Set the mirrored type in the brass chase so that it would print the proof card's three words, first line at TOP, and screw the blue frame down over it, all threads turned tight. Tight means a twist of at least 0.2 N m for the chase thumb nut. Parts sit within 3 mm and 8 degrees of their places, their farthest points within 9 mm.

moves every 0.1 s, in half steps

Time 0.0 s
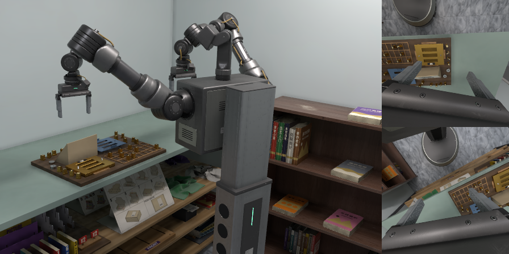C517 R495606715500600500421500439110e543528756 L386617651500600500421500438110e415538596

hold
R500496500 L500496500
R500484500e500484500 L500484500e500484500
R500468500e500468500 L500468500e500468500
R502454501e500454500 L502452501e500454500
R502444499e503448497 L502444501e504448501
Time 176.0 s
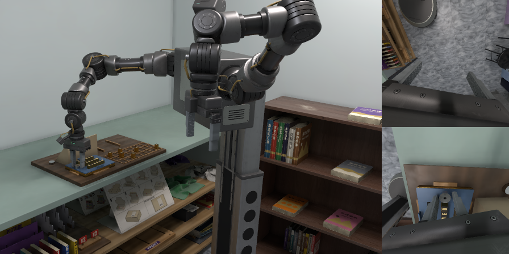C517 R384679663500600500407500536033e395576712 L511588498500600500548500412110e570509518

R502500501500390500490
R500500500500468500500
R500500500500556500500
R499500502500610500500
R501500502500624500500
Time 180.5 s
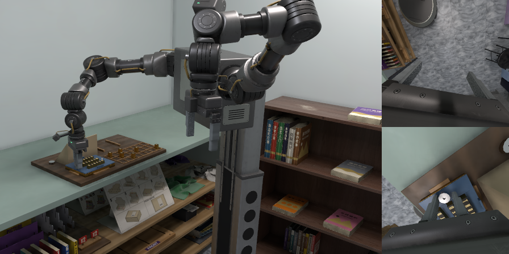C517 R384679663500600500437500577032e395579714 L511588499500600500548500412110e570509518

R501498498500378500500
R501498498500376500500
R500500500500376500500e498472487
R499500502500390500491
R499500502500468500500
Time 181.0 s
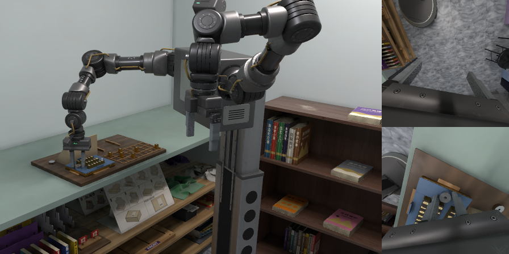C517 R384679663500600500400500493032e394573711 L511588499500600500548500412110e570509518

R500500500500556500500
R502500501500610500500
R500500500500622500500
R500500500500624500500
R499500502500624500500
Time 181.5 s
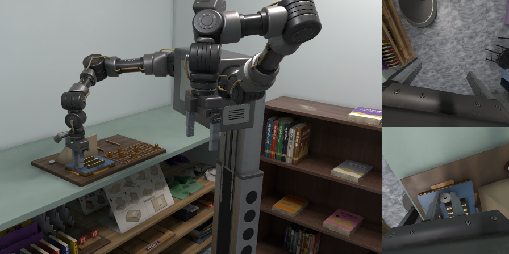C517 R384679663500600500432500573026e395578713 L511588498500600500548500412110e570509518

R499500502500624500500e502518507
R498500501500610500507
R498500501500534500500
R499500502500450500500
R502500501500396500500
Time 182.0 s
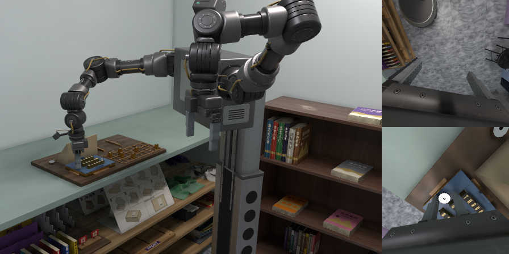C517 R384679663501600500456500590033e395580714 L511588499500600500548500412110e570509518

R500500500500382500500
R500500500500382500500e496476486
R500500500500382500500
R500498500498382499500
R500498500498390499500
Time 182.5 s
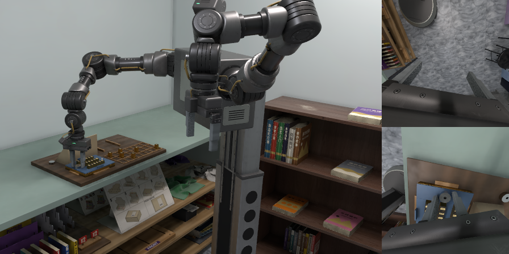C517 R384679663500600500401500512033e395575712 L511588498500600500548500412110e570509519

R502500501500428500500
R500500500500468500500
hold
hold
hold
R500500500500544500489
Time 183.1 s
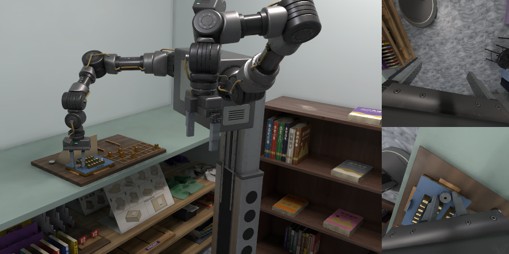C517 R384679663500600500401500489033e394573711 L511588498500600500548500412110e570509519

R500500500500588500500
R502500501500614500500e502516509
R501500502500618500500
R499500502502618501500
R499500502502620501500
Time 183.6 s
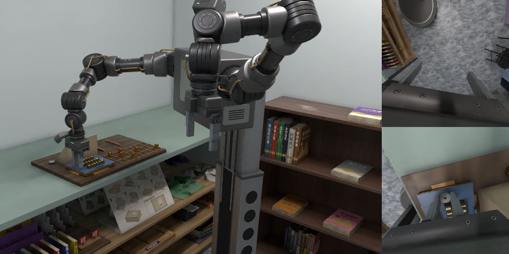C517 R384679663500600500427500568024e395577713 L511588498500600500548500412110e570509518

R499500502500618500500
R499500502500602500508
R499500502500528500500
R499500504500450500500e497486491
R500500500500422500500
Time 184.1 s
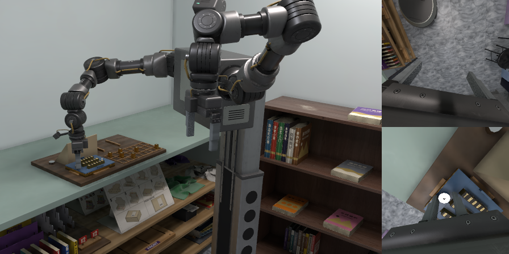C517 R384679663501600500464500593032e395580714 L511588499500600500548500412110e570509518

R500498500500436500500
R501500498500452500500
R500500500500458500500
R500500500500460500500
R500498500500454500500
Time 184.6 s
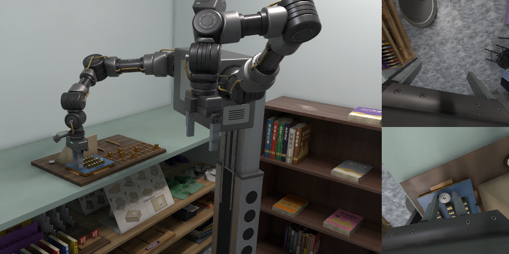C517 R384679663500600500427500569032e395578713 L511588499500600500548500412110e570509518

R502500501500428500500
R502500501500400500500
R500500500500382500500
R498498499498392499489e497478489
R500500500500468500500
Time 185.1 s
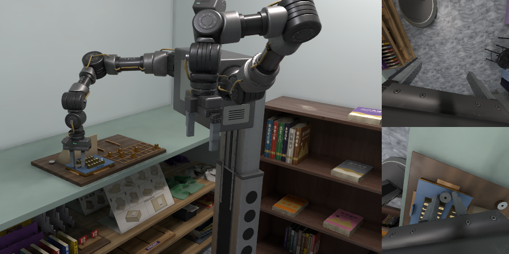C517 R384679663500600500400500498032e395574711 L511588498500600500548500412110e570509518

R500500500500554500500
R502500501500608500500
R502500501500624500500
R500500500500626500500e503520511
R500500500500626500500
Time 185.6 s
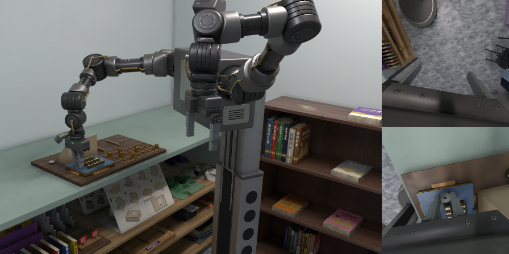C517 R384679663501600500424500565025e395578713 L511588498500600500548500412110e570509518

R499500502499626502500
R498500501499614502510
R498500501500562500508
R499500504500504500500
R501500502500468500500
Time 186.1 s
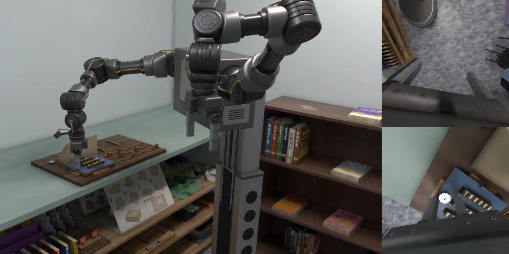C517 R384679663500600500484500599034e396581715 L511588498500600500548500412110e570509518

R500500500500460500500
R501498498500458500500e498488493
R500500500500454500500
R500500500500428500500
R500500500500400500500
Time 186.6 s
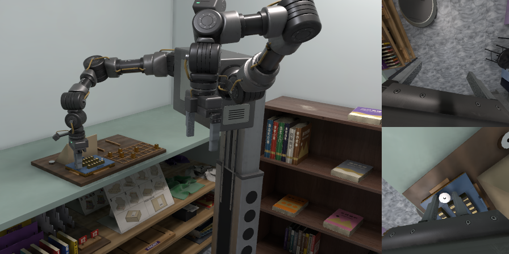C517 R384679663500600500444500583033e395579714 L511588498500600500548500412110e570509518

R500498500500380500500
R502500501500376500500e497474489
R500500500500376500500
R500500500500392500488
R500498500500468500500
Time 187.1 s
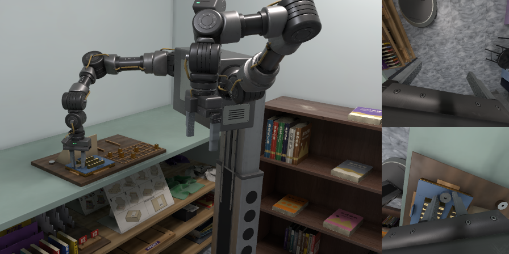C517 R384679663500600500400500498033e395574711 L511588498500600500548500412110e570509518

R499500502500554500500
R499500502500608500500
R501500502500624500500e502518509
R501500502500626500500
R499500502500624500500
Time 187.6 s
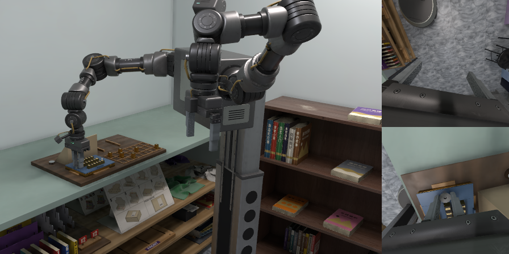C517 R384679663500600500424500566025e395577713 L511588498500600500548500412110e570509518

R499500502500624500500
R499500502500610500510
R499500502500532500508
R499500504500450500500
R500500500500422500500e498484493
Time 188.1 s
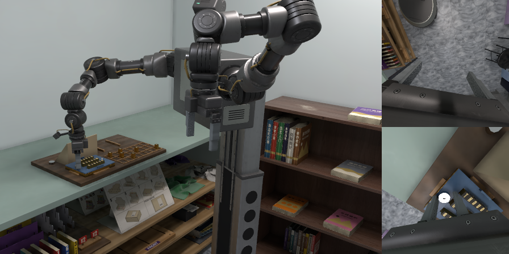C517 R384679663500600500464500593035e395580715 L511588499500600500548500412110e570509518

R500500500500436500500
R501498498500454500500
R500500500500458500500
R500500500500460500500
R500500500500454500500
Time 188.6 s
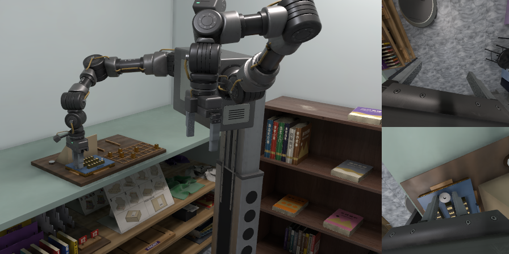C517 R384679663500600500427500569033e395578713 L511588498500600500548500412110e570509518

R500500500500428500500
R500498500500400500500e498478493
R502500501500382500500
R500500500500392500488
R500500500500468500500
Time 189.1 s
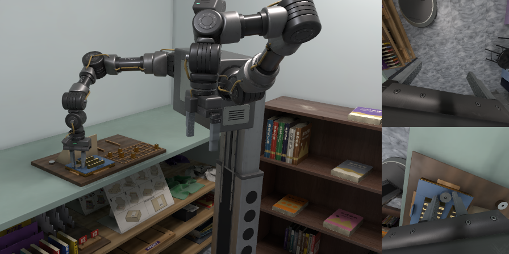C517 R384679663500600500400500498033e395574711 L511588498500600500548500412110e570509519

R499498502500554500500
R502500501498610499500e502516513
R502500501498624499500
R500498500500626500500
R500498500500620500500
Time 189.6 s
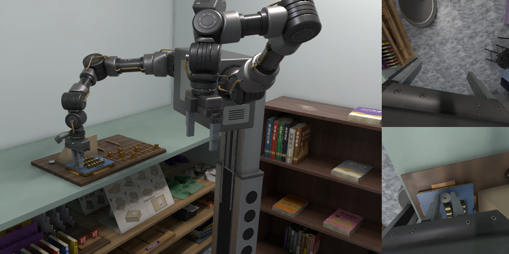C517 R384679663500600500424500565026e395578713 L511588498500600500548500412110e570509518

R499498502500594500500
R499498502500564500500
R499498502500546500500
R498498501500542500500
R497498503500542500500e500502500
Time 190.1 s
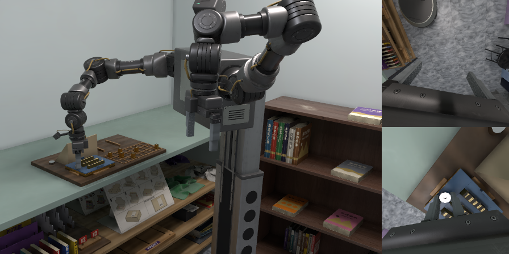C517 R384679662500600500473500596026e396581715 L511588498500600500548500412110e570509518

R497498503500530500510
R497498503500478500507
R499498504499428502500
R500500500500416500500
R502500501500436500500
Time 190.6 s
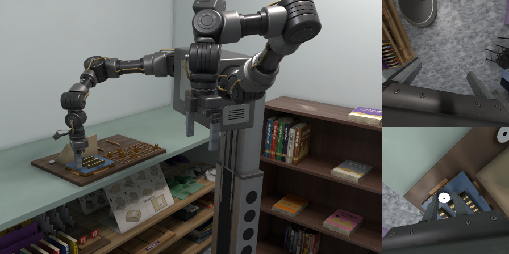C517 R384679663500600500451500587033e395580714 L511588499500600500548500412110e570509518

R501500498500452500500
R500500500500458500500
R500500500500460500500e498488493
R500500500500456500500
R502500501500428500500
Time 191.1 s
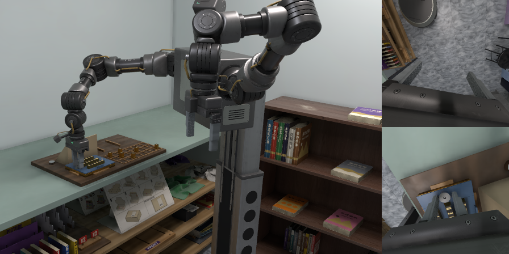C517 R384679663500600500422500563033e395577713 L511588499500600500548500412110e570509518

R500500500500400500500
R500500500500382500500
R500500500500392500489
R500498500500468500500e499488496
R500498500500554500500
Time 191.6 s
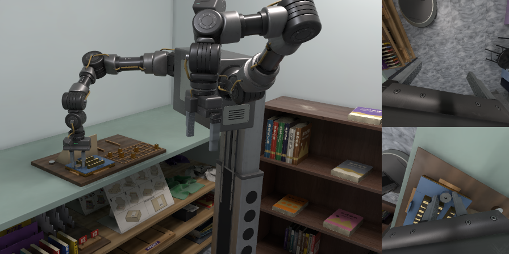C517 R384679663500600500400500495033e395574711 L511588498500600500548500412110e570509518

R499500502500608500500
R502500501500622500500
R501500502500624500500
R500500500500620500500
R500500500500500500500
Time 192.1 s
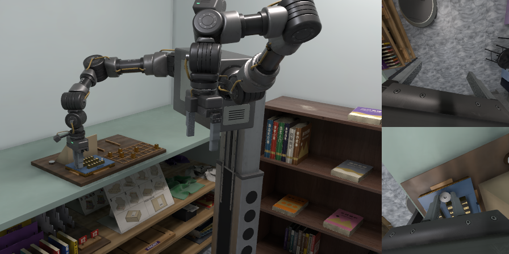C517 R384679663500600500439500579026e395579714 L511588499500600500548500412110e570509518

hold
hold
hold
hold
R500500500500500500490
R500500500500500500490
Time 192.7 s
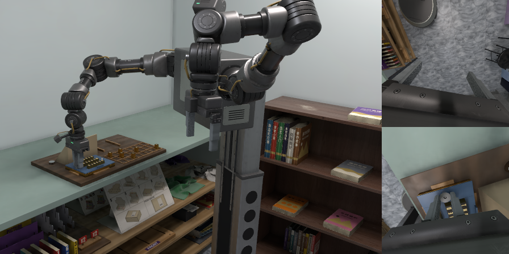C517 R384679663500600500424500565024e395578713 L511588498500600500548500412110e570509518

R500500500500502500490
R500500500500508500500
R500500500500516500500
R499500502500520500500
R499500502500518500500
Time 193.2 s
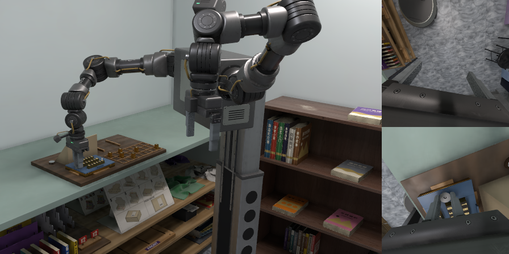C517 R384679663500600500428500570024e395579714 L511588498500600500548500412110e570509518

hold
hold
hold
R500500500500504500510
R500500500500504500509
hold
